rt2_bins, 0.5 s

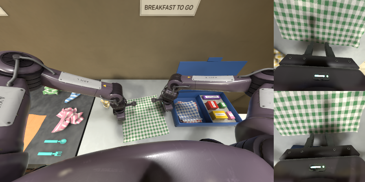R 389 -238 38, 0 0 -100, 100 4 0, 38. L 374 55 38, 0 0 -100, -100 -4 0, 38. Base. Head -8 54. Camera 128 -12 668, 58 -8 -81, -14 -99 0

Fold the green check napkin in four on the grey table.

0 129 129 112 128 128 128 167 129 129 112 128 128 128 167 128 128 128 128 128
